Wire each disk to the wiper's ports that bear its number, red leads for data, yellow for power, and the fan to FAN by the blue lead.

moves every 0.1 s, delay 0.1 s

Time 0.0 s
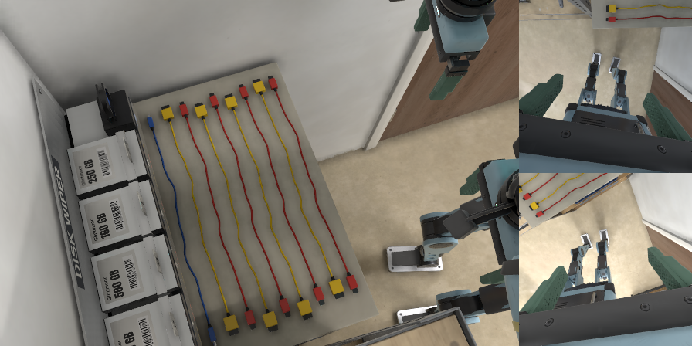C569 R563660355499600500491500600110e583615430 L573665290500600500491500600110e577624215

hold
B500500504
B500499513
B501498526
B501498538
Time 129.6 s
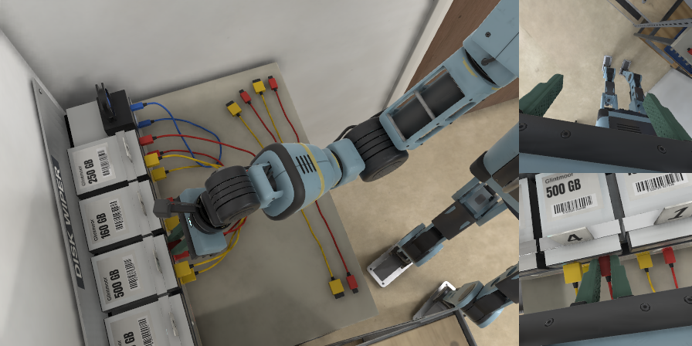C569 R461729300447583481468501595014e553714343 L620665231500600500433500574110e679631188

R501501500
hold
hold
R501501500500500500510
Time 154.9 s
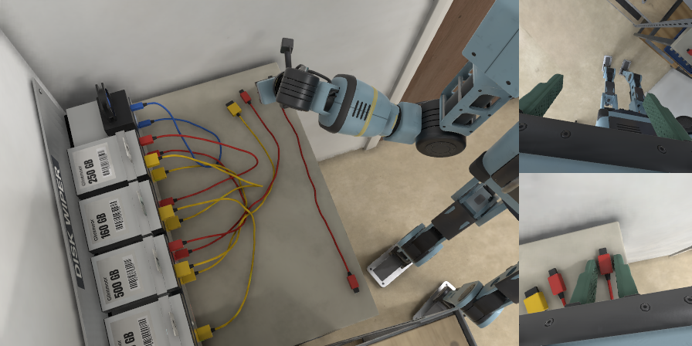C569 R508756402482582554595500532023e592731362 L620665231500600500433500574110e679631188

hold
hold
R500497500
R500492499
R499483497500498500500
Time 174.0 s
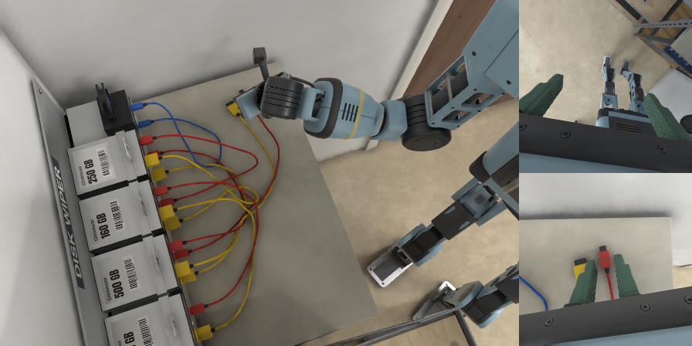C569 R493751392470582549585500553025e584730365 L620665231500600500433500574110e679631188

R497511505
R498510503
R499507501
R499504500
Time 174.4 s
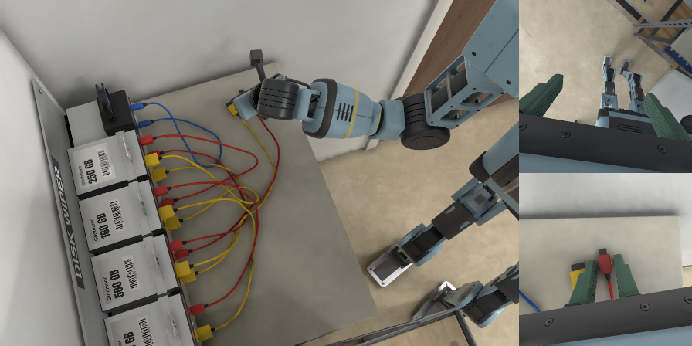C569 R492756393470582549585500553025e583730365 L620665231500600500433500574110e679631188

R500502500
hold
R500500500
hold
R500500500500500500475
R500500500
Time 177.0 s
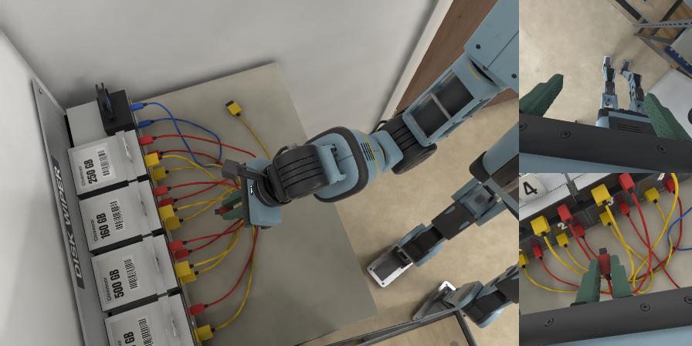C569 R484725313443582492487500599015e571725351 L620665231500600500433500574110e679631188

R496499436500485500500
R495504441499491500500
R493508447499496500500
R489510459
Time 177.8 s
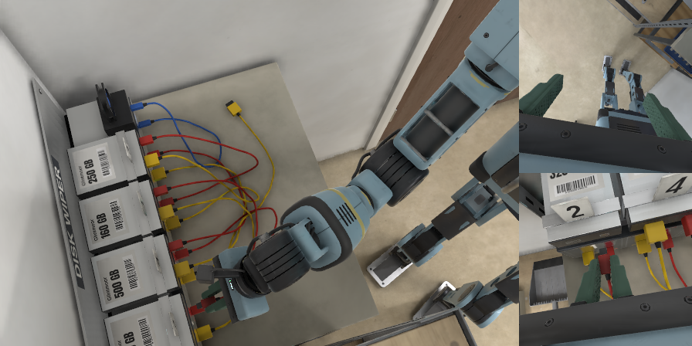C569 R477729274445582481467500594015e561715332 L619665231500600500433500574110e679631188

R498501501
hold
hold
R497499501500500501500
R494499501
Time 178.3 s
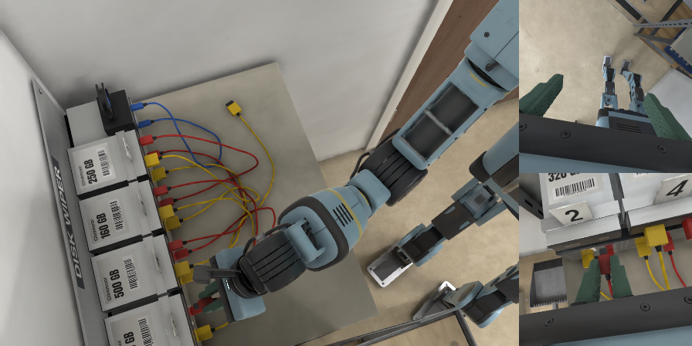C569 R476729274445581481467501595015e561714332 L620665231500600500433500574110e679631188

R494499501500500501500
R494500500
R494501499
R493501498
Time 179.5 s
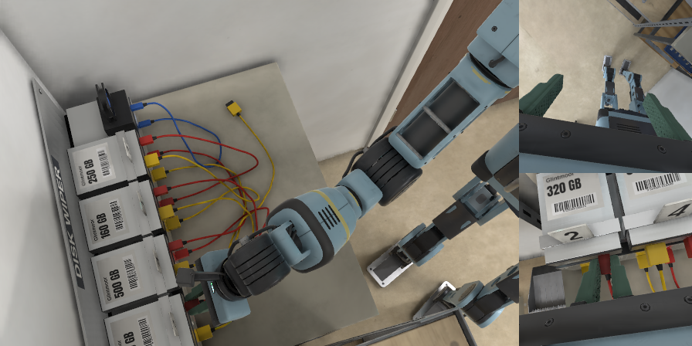C569 R470729273446582481467500595015e556710330 L621665232499600500433500574110e679631188

hold
hold
R491502498
R497502500
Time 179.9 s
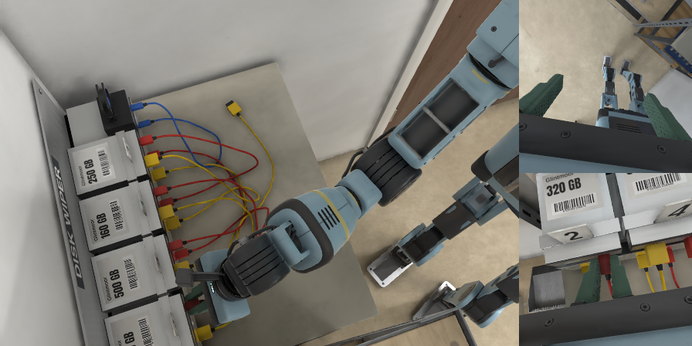C569 R470729273446582481467500595015e556710330 L621665232499600500433500574110e679631188

R500501500
R501501501
hold
hold
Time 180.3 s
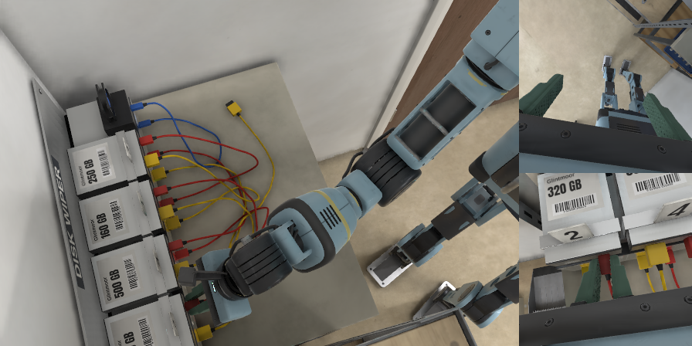C569 R470729273444581480467500595015e557712331 L619665231500600500433500574110e679631188

hold
R501501501500500500510
hold
hold
hold
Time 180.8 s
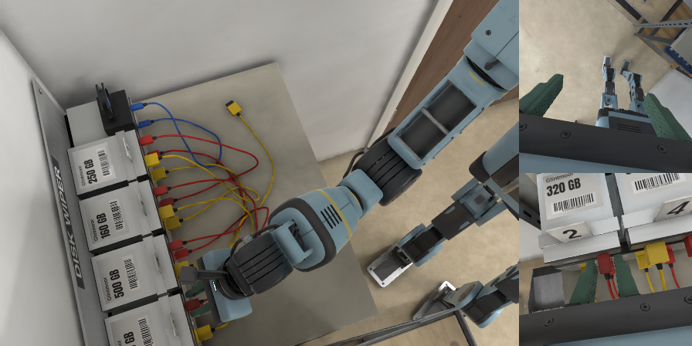C569 R471729274444581480467500595025e557712331 L619665231500600500433500574110e679631188

hold
R502496500
R505492501
R511488503
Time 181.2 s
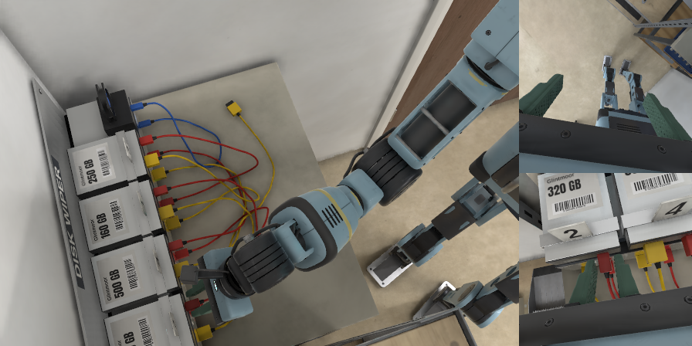C569 R471728274444580480467500595025e557712331 L619665231500600500433500574110e679631188

R516487508500501500507
R520490518500504500500
R521496529500508499500
R516500542500514499500
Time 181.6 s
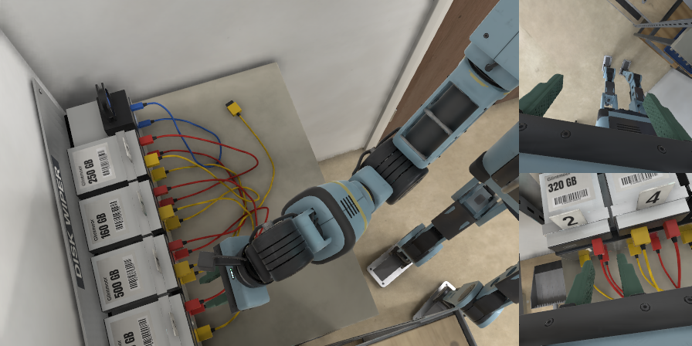C569 R479723280443580483471501596032e561715333 L620665231500600500433500574110e679631188

R509502553500519500500
R505502560500522500500
R503502563500524499500
R503503562500524499500
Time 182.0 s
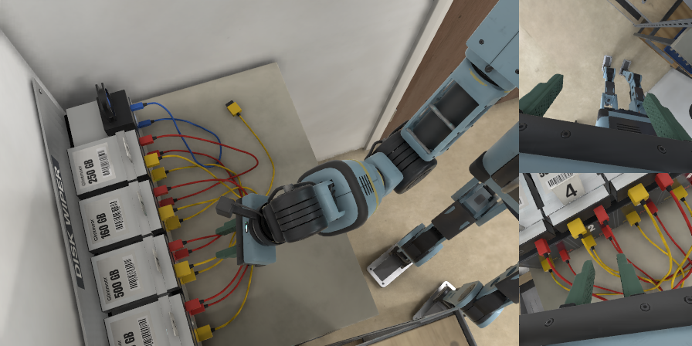C569 R483724303441581499500501600032e568721340 L620665231500600500433500574110e679631188

R503505562501524499500e506507519
R504506562501523499500
R504507562500523500500
R504509562500523500500
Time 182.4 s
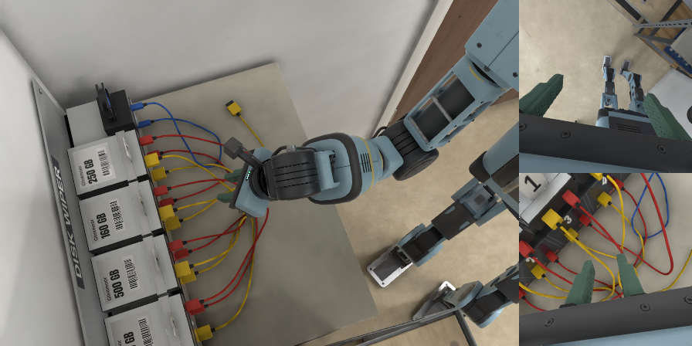C569 R484726331446582520535501594032e571724348 L620665231500600500433500574110e679631188

R504510560501523500500
R505511560501523500500
R505514559500522499500
R505518556500520499500
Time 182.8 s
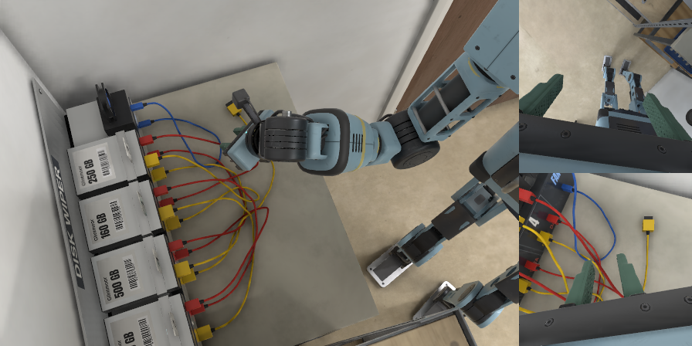C569 R486731358456582537565500576032e574726354 L620665231500600500433500574110e679631188

R505523552500517500500
R504529543500512500500
R503532533501506500500e511504516
R502527522501503500500e510503514
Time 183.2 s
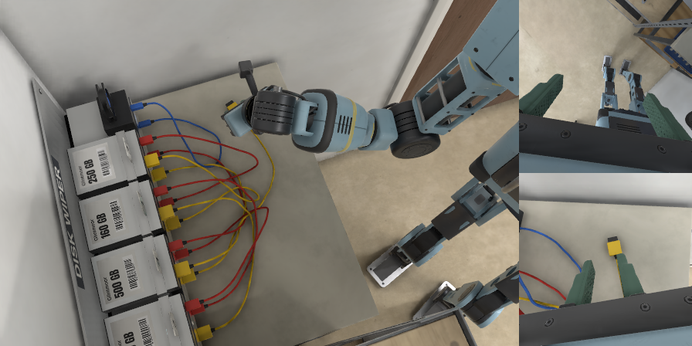C569 R487743379466582546580500559032e576728360 L620665231500600500433500574110e679631188

R501518512
R500509505
hold
hold
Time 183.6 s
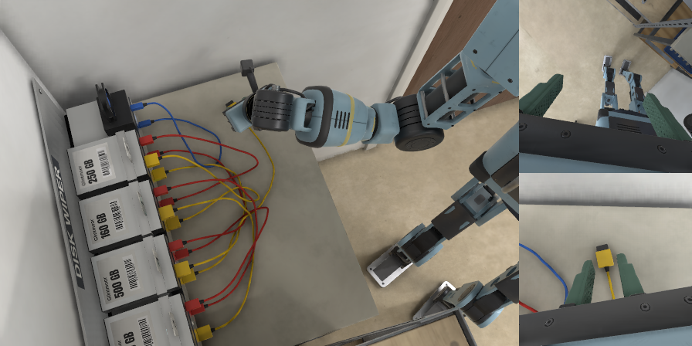C569 R488750384467582547581500558032e579728364 L620665231500600500433500574110e679631188

hold
R499502501500499500500
R497505503
R496508504500499500500
R495510504500498501500
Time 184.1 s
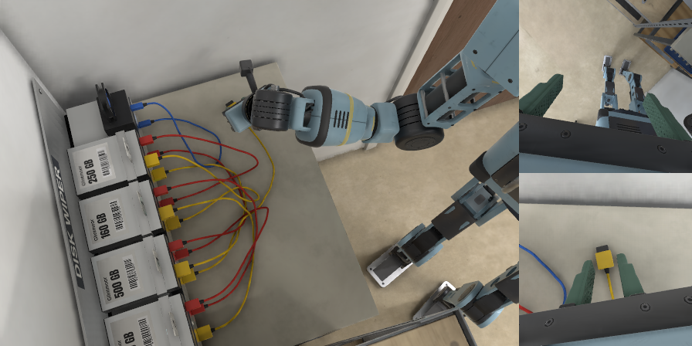C569 R487751384467582546581500559032e579729365 L620665231500600500433500574110e679631188

R496511504
R497509503500499500500
R498506501
R499504501
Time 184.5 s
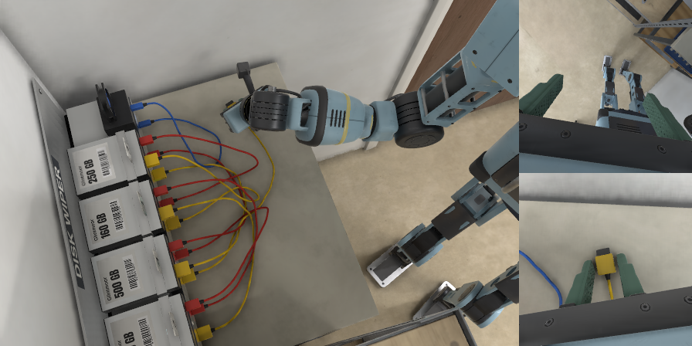C569 R485755386465582546580500560032e579729366 L620665231500600500433500574110e679631188

R500502500
hold
hold
R500500500500500500468
hold
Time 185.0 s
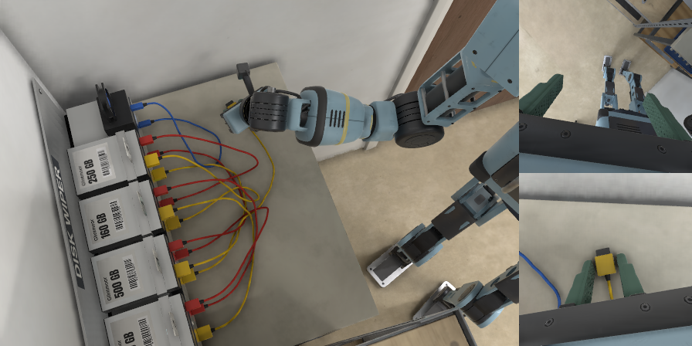C569 R485756386465582546580500560032e580729366 L620665231500600500433500574110e679631188

hold
hold
R500498500
R500493500
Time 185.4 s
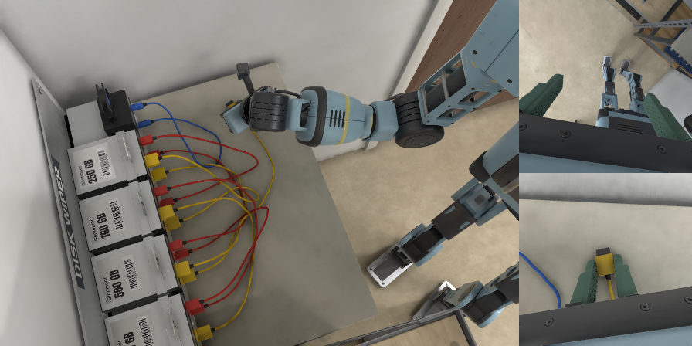C569 R485756386465582546580500560023e580729366 L620665231500600500433500574110e679631188

R500483496500499500500
R500472490500496500500
R499464481500493500500
R499461471500489500500
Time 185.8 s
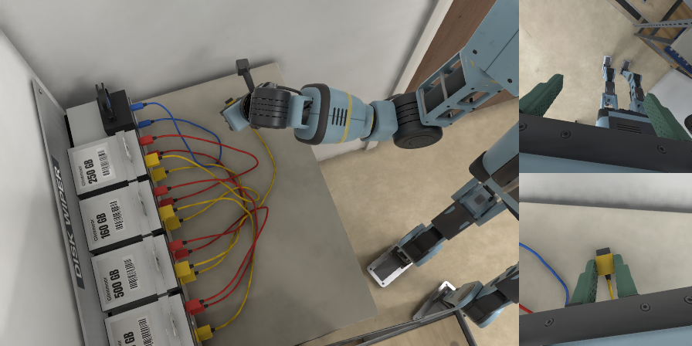C569 R485749384464582545578500563023e578728365 L619665231500600500433500574110e679631188

R499465460500485500500
R499473451500482500500e493498492
R498480445500480499500e494499491
R498485442500479500500e495498488
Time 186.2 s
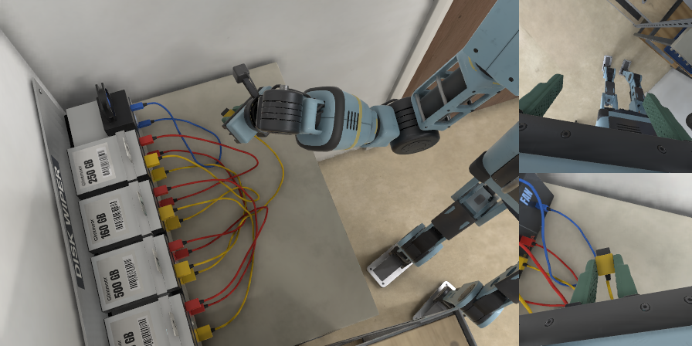C569 R485734367455582536562500578023e575728362 L620665231500600500433500574110e679631188

R499488439500478500500
R499490439500477500500
R499492438499477500500
R499494437499477500500
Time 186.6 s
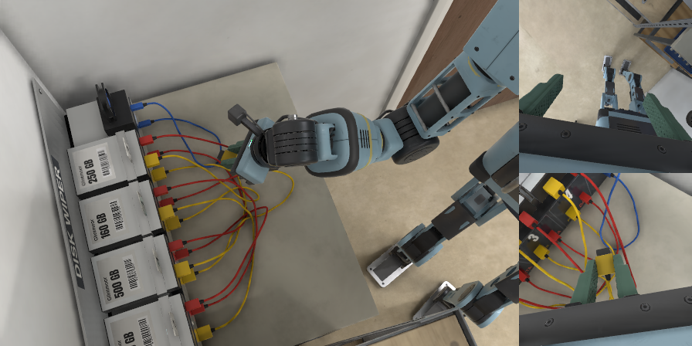C569 R485728341446582519533500594023e573727356 L620665231500600500433500574110e679631188

R500495437500476499500
R501495438500477500500
R501495438500478500500
R501496438500478500500
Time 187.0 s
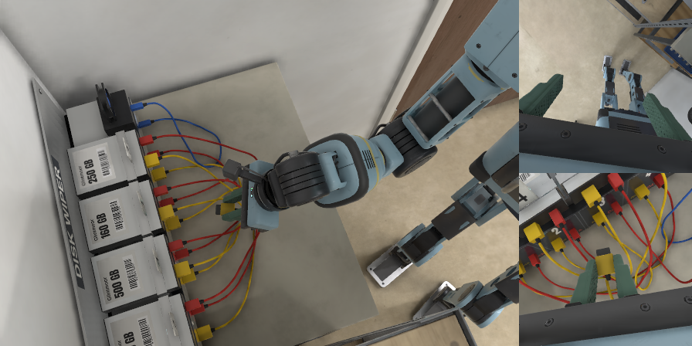C569 R485725313442582499498500600023e570724348 L619665231500600500433500574110e679631188

R500498438499481500500
R501501439499486500500
R500503441500492500500
R498507446500496500500
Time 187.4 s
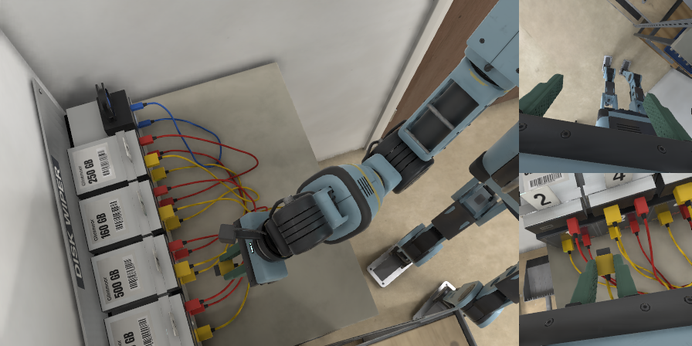C569 R486724286445582483471500596023e566720338 L619665231500600500433500574110e679631188

R494509456
R489510470499500500500
R487508483
R489506492
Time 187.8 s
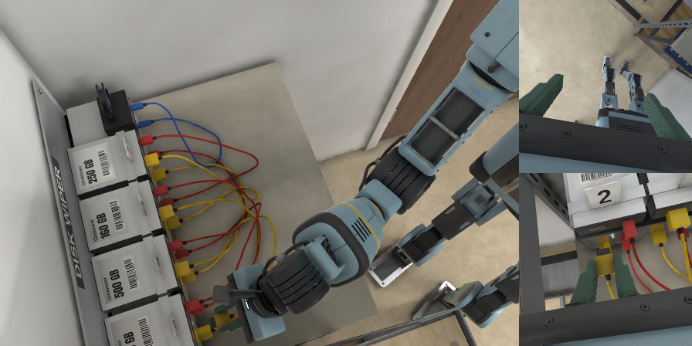C569 R483727266446582481467500594023e563713327 L620665231500600500433500574110e679631188

R493503497
hold
hold
hold
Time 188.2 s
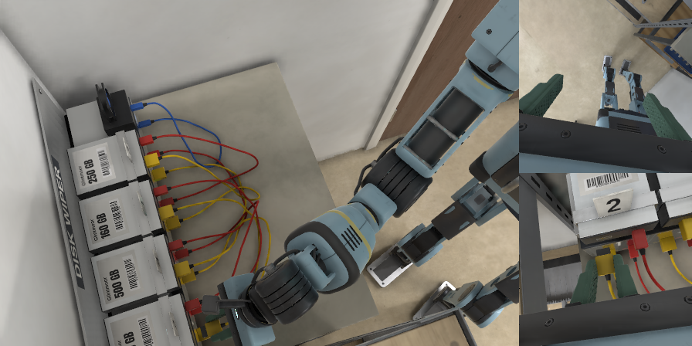C569 R480729263446582481467500594023e561711326 L620665231500600500433500574110e679631188

hold
R497500501
R494499502500500501500
R494499501
R495500500
